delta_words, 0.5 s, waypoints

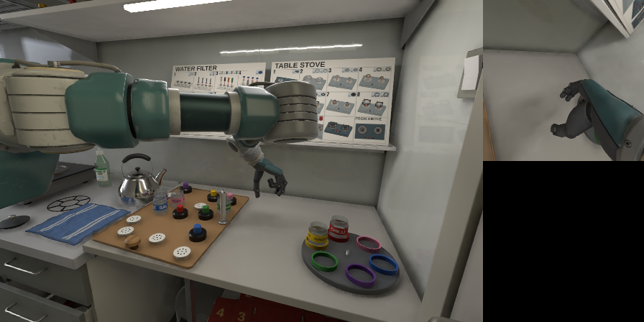R 94 324 759, 0 100 -1, 95 1 31, 60, tips 16 9 125, 24 84 126, 6 84 126, -10 40 66, -22 39 59. Base. Camera 1303, 0 27 96, 100 0 0

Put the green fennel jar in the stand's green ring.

R left 148 down 21 away 69 ccw 8 open 1t500500500i500500500m500500500r500500500l500500500 B500500500
